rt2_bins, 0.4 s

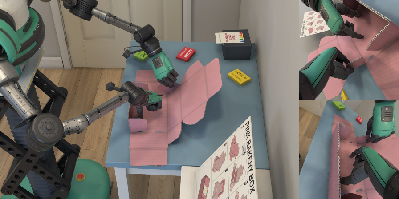R 453 -29 867, 0 0 -100, 41 91 0, 50, tips 15 3 125, 14 92 126, 6 44 73, -10 40 65, -21 40 59. L 541 92 909, 51 17 -84, -16 98 10, 0, tips 15 -38 124, 17 -50 125, 6 -45 63, -10 -41 56, -22 -41 51. Base. Camera 623 -1271 2080, -9 73 -67, 100 8 -5

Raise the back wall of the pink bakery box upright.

0 128 128 128 128 128 128 111 128 128 128 128 128 128 128 128 128 128 128 128 128 128 128 123 127 122 129 122 133 255 128 128 128 128 128 128 128 128 128 128 128 128 128 128 128 128 128 128
